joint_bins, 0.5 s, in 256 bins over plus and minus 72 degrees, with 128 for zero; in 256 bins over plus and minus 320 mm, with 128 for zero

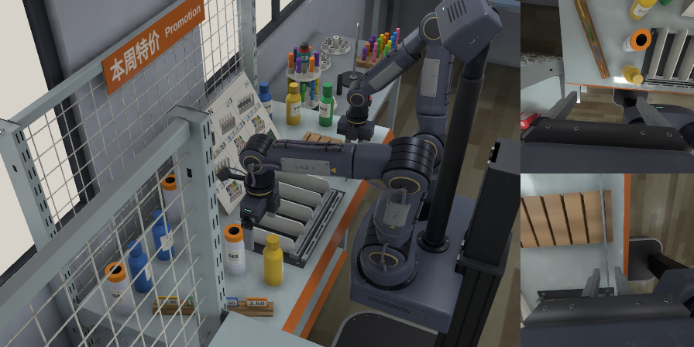R joints -2 7 -15 132 -28 40 98, 299 -279 95, 0 1 -100, -100 -3 0, 26. L joints 6 -6 -2 101 -20 82 -6, 334 346 291, 0 0 -100, 0 -100 0, 110. Torso joints 541. Base. Camera -113 1234 1278, 35 -69 -64, -90 -43 -2

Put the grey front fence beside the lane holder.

129 129 127 129 127 126 130 61 128 128 128 128 128 128 128 255 128 128 128 128
